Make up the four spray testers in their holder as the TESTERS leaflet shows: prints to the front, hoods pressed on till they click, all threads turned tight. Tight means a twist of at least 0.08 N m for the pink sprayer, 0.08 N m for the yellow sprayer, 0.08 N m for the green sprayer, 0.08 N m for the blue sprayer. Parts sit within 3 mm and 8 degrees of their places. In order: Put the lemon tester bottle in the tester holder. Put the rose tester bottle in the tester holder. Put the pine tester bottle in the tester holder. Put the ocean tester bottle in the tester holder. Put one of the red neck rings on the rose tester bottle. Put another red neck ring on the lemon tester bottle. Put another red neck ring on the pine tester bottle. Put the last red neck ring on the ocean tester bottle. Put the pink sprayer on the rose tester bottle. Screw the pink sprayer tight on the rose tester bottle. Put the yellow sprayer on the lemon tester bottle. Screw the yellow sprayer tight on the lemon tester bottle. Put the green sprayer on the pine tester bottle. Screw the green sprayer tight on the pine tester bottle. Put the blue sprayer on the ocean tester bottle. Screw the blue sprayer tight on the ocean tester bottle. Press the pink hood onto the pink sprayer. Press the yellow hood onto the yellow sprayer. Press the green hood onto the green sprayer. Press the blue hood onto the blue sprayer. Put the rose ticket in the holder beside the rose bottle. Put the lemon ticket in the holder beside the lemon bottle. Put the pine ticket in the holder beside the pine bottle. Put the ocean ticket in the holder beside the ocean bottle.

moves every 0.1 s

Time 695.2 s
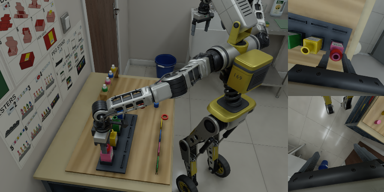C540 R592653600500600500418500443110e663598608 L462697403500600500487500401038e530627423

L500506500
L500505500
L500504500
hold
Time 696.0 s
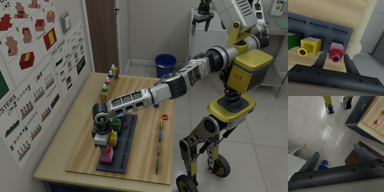C540 R592653600500600500418500443110e663598608 L462699402500600500487500401056e529628423

L500500500
hold
L500492500
L500478500
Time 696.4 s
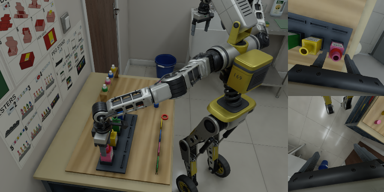C540 R591653600500600500418500443110e663598608 L462697402500600500487500401056e530628423

L504471511
L511473530
L517482545
L519493553
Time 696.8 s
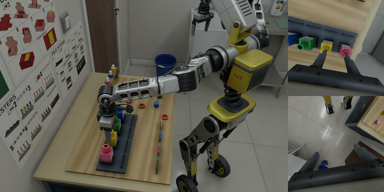C540 R592653600500600500418500443110e663598608 L468687416500600500487500401056e537619421

L520502556500500500503
L521507557
L521509557
L520510557
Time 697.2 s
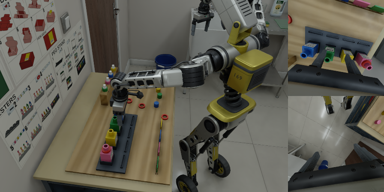C540 R592653600500600500418500443110e663598608 L478690441500600499487499401059e543613420

L520512555
L520514555
L520515555501500500503
L520515555
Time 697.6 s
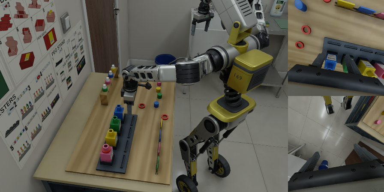C540 R592653600500600500418500443110e663598608 L487696465500600499487499401062e540612423

L520517555
L520519554
L519521551
L517523547
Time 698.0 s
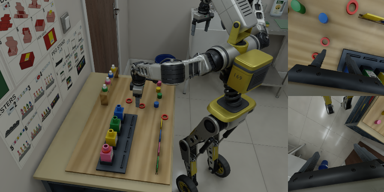C540 R592653600500600500418500443110e663598608 L497704487500600500487500401062e528616428

L514522538
L509518525
L504513512
L502508505
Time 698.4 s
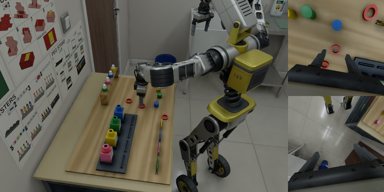C540 R592653600500600500418500443110e663598608 L500711496500600500487500401062e518625434

L501504501
L500502500
hold
hold
hold
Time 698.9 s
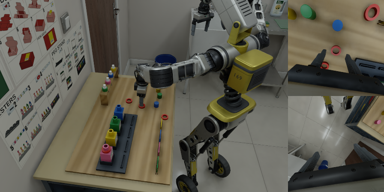C540 R592653600500600500418500443110e663598608 L500712497500600500487500401062e518625434

L499510500
L499520500
L499521500
L500516500
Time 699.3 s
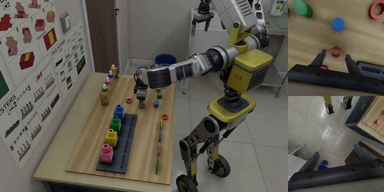C540 R591653600500600500418500443110e663598608 L500719497500600500487500401062e515628436

L500509500
hold
hold
L500500500500500499469
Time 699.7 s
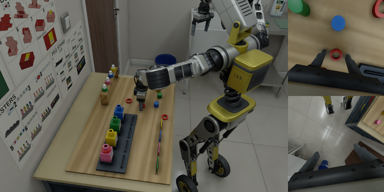C540 R592653600500600500418500443110e663598608 L500721497500600500487500401062e515629437

hold
hold
hold
hold
hold
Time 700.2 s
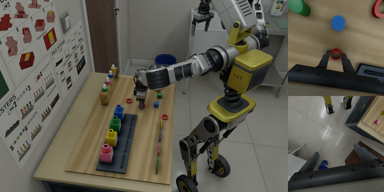C540 R592653600500600500418500443110e663598608 L500721497501600500487500401038e515629437

L499490490500500501490
L497480477
L495475463e529469483
L491474453500500499500e536469481
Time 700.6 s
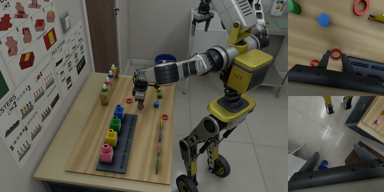C540 R592653600500600500418500443110e663598608 L498713485500600500487500401037e522620432

L488473448e538471483
L485473448e536477486
L482474448e531485489
L480475448e525492491
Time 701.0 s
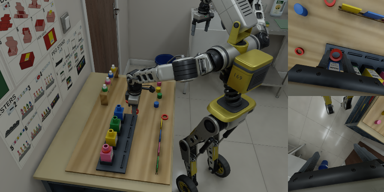C540 R592653600500600500418500443110e663598608 L490701462500600500488500401037e538610425

L477476448e519497492
L475477449
L473479450
L471481451
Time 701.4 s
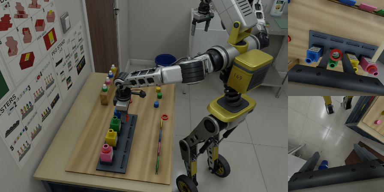C540 R592653600500600500418500443110e663598608 L478691440501600500488501401037e543610422

L469485454
L469490459
L476499470
L484507481
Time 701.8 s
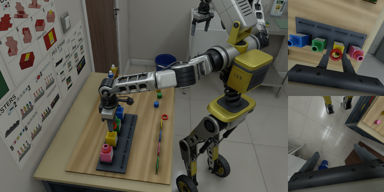C540 R591653600500600500418500443110e663598608 L466688425501600501487501401037e536615423

L492509491
L497506498
L500503500
hold
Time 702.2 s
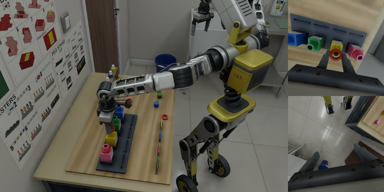C540 R592653600500600500418500443110e663598608 L465691424501600500487500401037e534617423

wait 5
L500501500
L500504500
L500506500
L500506500
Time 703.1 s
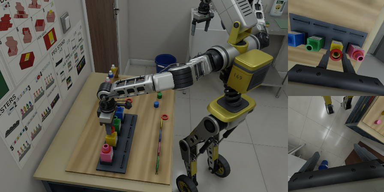C540 R592653600500600500418500443110e663598608 L465692424500600500487500401037e534618423

L500505500
L500505501
L500506500
L500506500
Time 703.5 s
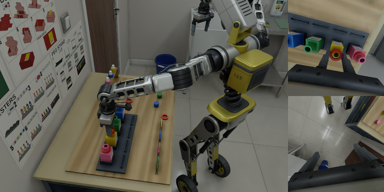C540 R592653600500600500418500443110e663598608 L465694424501600500487500401037e534618423

L500505500
L500505500
L500506500
L500506500
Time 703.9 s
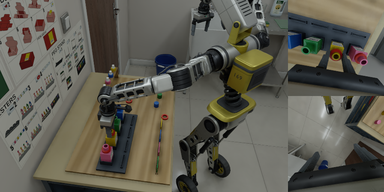C540 R592653600500600500418500443110e663598608 L465697424501600500487500401037e533619423

L500505500
L500505500
L500504500
hold
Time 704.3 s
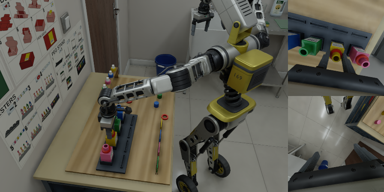C540 R592653600500600500418500443110e663598608 L465699424500600500487500401037e533620423

hold
hold
L500500500500500500519
hold
hold
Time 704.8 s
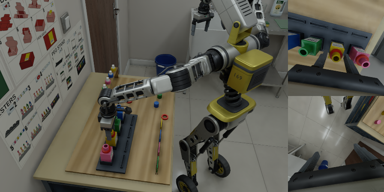C540 R592653600500600500418500443110e663598608 L465699424500600500487500401056e533620423

hold
L500492500
L500478501
L505467510
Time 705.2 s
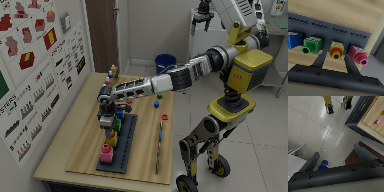C540 R591653600500600500418500443110e663598608 L465695424500600500487500401056e534619423

L512464524
L517472539
L519487550
L518501555500500500503
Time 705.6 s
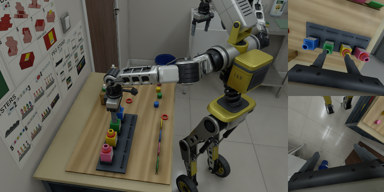C540 R592653600500600500418500443110e663598608 L472683439500600500487500401056e540611423

L516510557
L514516557501500500503
L511519557
L509521556
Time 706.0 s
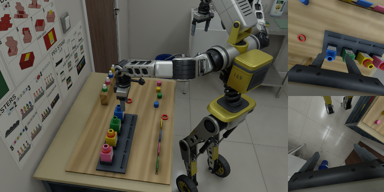C540 R592653600500600500418500443110e663598608 L479689464500600500487499401060e535610426

L507523555
L504524555
L502526554
L500527552
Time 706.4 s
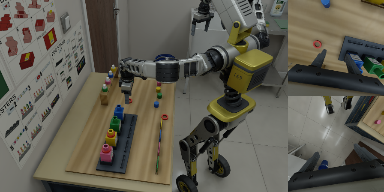C540 R592653600500600500418500443110e663598608 L482700488500600500487500401060e521619433

L498527549
L497524540
L497518527
L498511515
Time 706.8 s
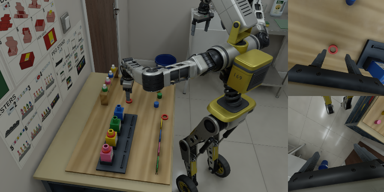C540 R591653600500600500418500443110e663598608 L481710505500600500487500401060e510636442

L499507507
L499504503
hold
hold
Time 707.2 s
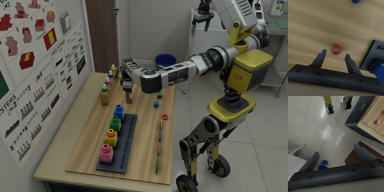C540 R592653600500600500418500443110e663598608 L481712507500600500487500401060e509638443

hold
hold
L500511499
L499521499
L499522500
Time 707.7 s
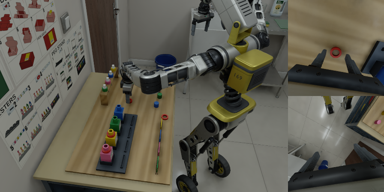C540 R592653600500600500418500443110e663598608 L481718507500600500487500401060e508640444

L499516500
L500509500
hold
hold
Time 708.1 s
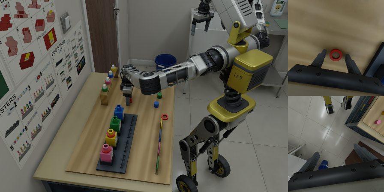C540 R592653600500600500418500443110e663598608 L481721507500600500487500401060e508642445

L500500500500501500471
hold
hold
hold
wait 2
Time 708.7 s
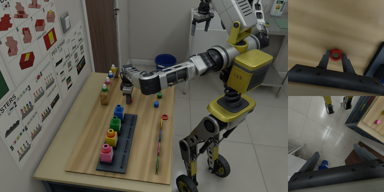C540 R592653600500600500418500443110e663598608 L481721507500600500486500401037e508642445

L501484497500500500490
L502468491
L503459477
L505458463
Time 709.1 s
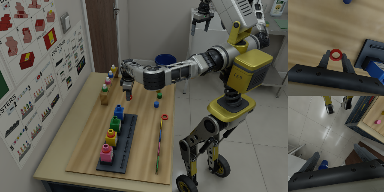C540 R592653600500600500418500443110e663598608 L482708500500600500486500401037e511632440

L504460453
L501464449e537460478
L497470446
L493475443
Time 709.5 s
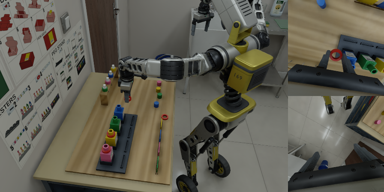C540 R592653600500600500418500443110e663598608 L481693477500600500486500401037e527614430

L488479441
L484483442
L480489445
L479496450
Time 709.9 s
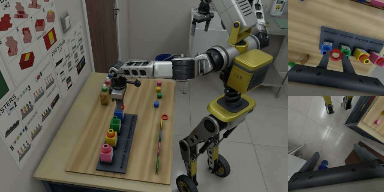C540 R592653600500600500418500443110e663598608 L472686453500600501487501401037e536610426

L482506464
L488513479499499500500
L494512491
L498507497
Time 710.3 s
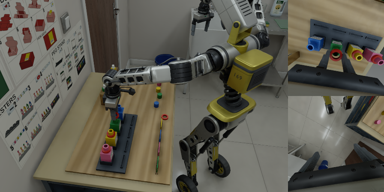C540 R591653600500600500418500443110e663598608 L468691445500600500488500401037e534613425

hold
L500501501
hold
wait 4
L500501500
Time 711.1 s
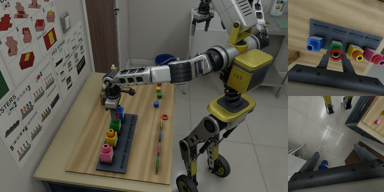C540 R592653600500600500418500443110e663598608 L468691445500600500487500401037e533613425

L500503500
L499505500
L500506500
L500505500
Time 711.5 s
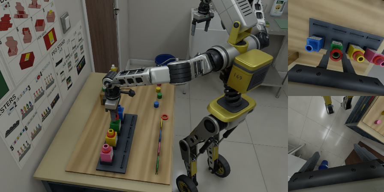C540 R592653600500600500418500443110e663598608 L468693445500600500487500401037e533614426

L500505501
L500505501
L500506500
L500505500
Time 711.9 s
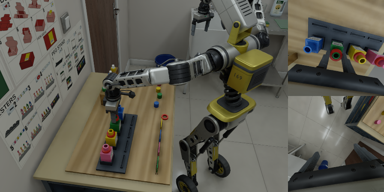C540 R592653600500600500418500443110e663598608 L468695445500600500487500401037e532614426

L500505500
L500505500
L500505500
L500505500
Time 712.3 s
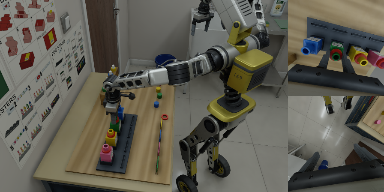C540 R592653600500600500418500443110e663598608 L468697445500600500487500401037e532615426

L500506500
L500504500
L500502500
hold
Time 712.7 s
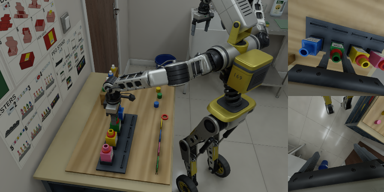C540 R592653600500600500418500443110e663598608 L468699445500600500487500401037e531616426

hold
hold
L500500500500500500519
hold
hold
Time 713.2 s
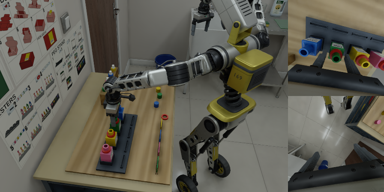C540 R592653600500600500418500443110e663598608 L468699445500600500487500401056e531616426

hold
L503493500
L507481500
L522480503500497498500
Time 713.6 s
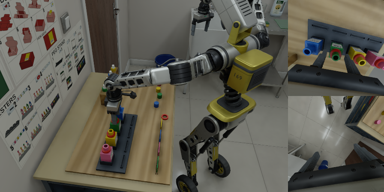C540 R591653600500600500418500443110e663598608 L470694445500600500488500401056e533614425

L542489508500492494500
L556500513500488492503
L559506518500487491500
L558509522501487491500
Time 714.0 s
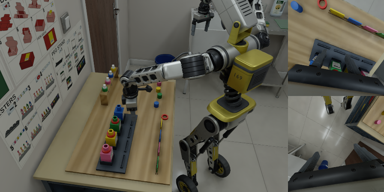C540 R592653600500600500418500443110e663598608 L494694451512599500505500400059e544606423

L556512526502487491500
L553515529502487491503
L551517532502488491500
L546519534502488492500
